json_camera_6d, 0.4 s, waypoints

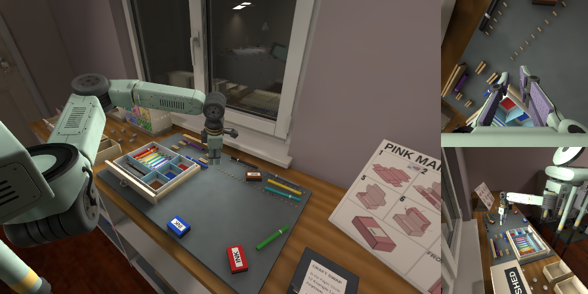R -26 45 801, -3 71 71, 10 71 -70, 21. Base. Camera 563, 0 -84 -54
{"arm": {"position": [-0.026, 0.045, 0.801], "rotation": [0.994, -0.048, 0.094, 0.100, 0.705, -0.702], "gripper": 0.021}, "base": [0.000, 0.000, 0.000]}

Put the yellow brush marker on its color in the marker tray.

{"arm": {"position": [0.115, 0.081, 0.764], "rotation": [0.959, 0.155, -0.239, -0.278, 0.688, -0.670], "gripper": 0.021}, "base": [0.000, 0.000, 0.000]}
